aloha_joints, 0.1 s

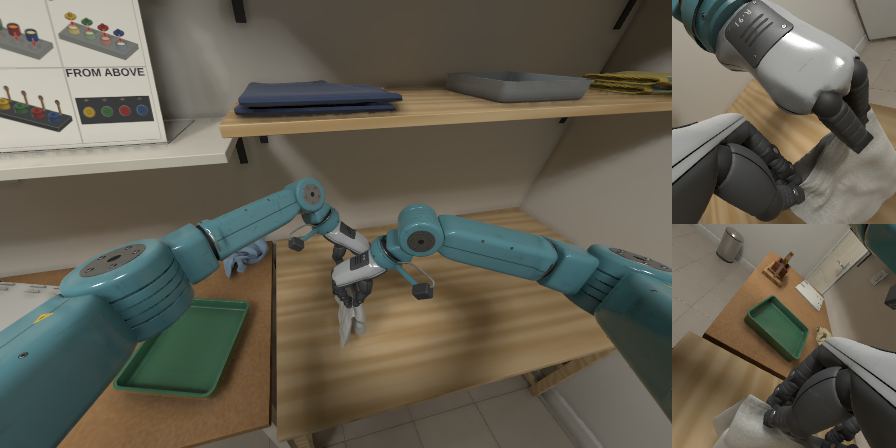R joints 68 49 -69 119 79 -61 -8, 412 -105 204, 0 0 -100, 29 96 0, 0, tips 15 34 125, 21 48 125, 6 48 126. L joints 86 -7 -83 48 107 -67 -59, 493 -130 205, 0 0 -100, 28 96 0, 0, tips 15 -33 124, 21 -45 124, 5 -43 124. Torso joints 324. Base. Head -12 38. Camera 147 -18 632, 77 -16 -62, -21 -98 0
[1.495, -0.119, -1.445, 0.838, 1.875, -1.175, -1.027, 0.00, 0.015, -0.033, 0.124, 0.021, -0.045, 0.124, 0.005, -0.043, 0.124, 1.187, 0.855, -1.199, 2.084, 1.373, -1.070, -0.145, 0.00, 0.015, 0.034, 0.125, 0.021, 0.048, 0.125, 0.006, 0.048, 0.126, 0.324, 0.000, 0.000, 0.000, -0.209, 0.664]

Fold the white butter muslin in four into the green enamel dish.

[1.494, -0.111, -1.442, 0.845, 1.878, -1.181, -1.038, 0.00, 0.018, -0.060, 0.113, 0.018, -0.028, 0.115, 0.005, -0.037, 0.120, 1.191, 0.845, -1.201, 2.083, 1.366, -1.075, -0.135, 0.00, 0.019, 0.068, 0.110, 0.019, 0.028, 0.115, 0.005, 0.037, 0.119, 0.324, 0.000, 0.008, 0.000, -0.212, 0.664]
